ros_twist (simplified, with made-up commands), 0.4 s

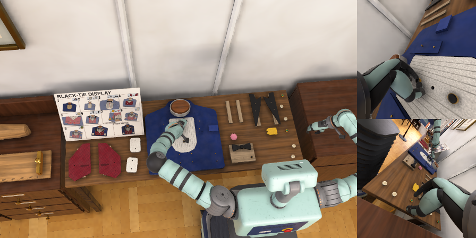R 399 -336 1002, 0 0 -100, 20 98 0, 17, tips 13 19 104, 13 60 105, 5 36 62. L 528 321 879, 0 2 -100, -87 50 1, 3, tips 15 -26 91, 15 -48 92, 5 -36 59. Base. Camera -232 482 2761, 40 -7 -91, -10 -99 3

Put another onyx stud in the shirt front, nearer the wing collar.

right_twist: {linear: {x: 0.000, y: 0.000, z: 0.000}, angular: {x: 0.00, y: 0.00, z: 0.00}}
right_gripper: {position: 0.017}
right_thumb: {thumb_x: 0.000, thumb_y: 0.000, thumb_z: 0.000}
right_index: {index_x: 0.000, index_y: 0.000, index_z: 0.000}
right_middle: {middle_x: 0.000, middle_y: 0.000, middle_z: 0.000}
left_twist: {linear: {x: 0.000, y: 0.000, z: 0.000}, angular: {x: 0.00, y: 0.00, z: 0.00}}
left_gripper: {position: 0.008}
left_thumb: {thumb_x: 0.000, thumb_y: 0.012, thumb_z: 0.002}
left_index: {index_x: 0.000, index_y: -0.012, index_z: 0.002}
left_middle: {middle_x: 0.000, middle_y: 0.000, middle_z: 0.000}
cmd_vel: {linear: {x: 0.000, y: 0.000}, angular: {z: 0.000}}
